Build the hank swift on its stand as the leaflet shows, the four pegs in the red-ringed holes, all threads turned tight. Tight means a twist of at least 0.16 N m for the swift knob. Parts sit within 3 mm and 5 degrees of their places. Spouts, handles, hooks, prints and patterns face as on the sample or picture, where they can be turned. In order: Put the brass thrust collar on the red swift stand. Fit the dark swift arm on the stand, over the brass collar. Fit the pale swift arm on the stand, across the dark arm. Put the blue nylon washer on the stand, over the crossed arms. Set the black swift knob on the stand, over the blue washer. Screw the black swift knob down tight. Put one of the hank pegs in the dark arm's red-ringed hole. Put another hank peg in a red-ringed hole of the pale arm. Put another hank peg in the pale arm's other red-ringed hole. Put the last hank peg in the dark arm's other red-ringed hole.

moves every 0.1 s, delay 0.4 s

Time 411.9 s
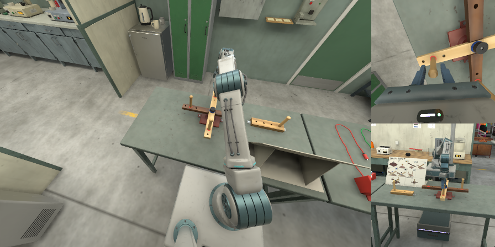C555 R551643421499600500456500410038e534571335

R500499500
R500497500
R500492500
R500487500
R500479499
R503473498
R512474493
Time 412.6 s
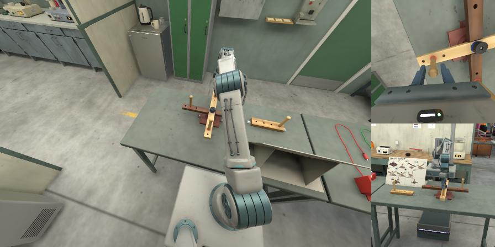C555 R551642421499600500456500410038e534571335

R524480487500499500500
R536489480499498500500
R544496475499497500500
R548501474500497500500
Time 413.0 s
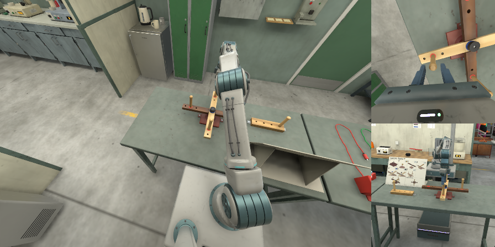C555 R552633420499600500456500410038e535568334

R548503473500497500500
R547505473500498500500
R547506474500498500500
R547506474500498499500
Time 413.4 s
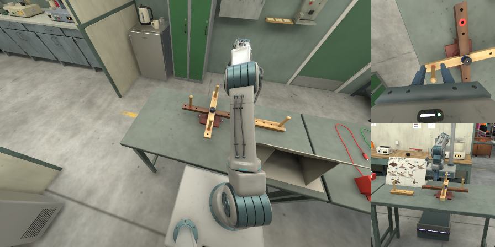C555 R568629411499600500459500409038e540560330

R547506474500497499500
R547505474
R547505473500498500500
R547506473500498500500
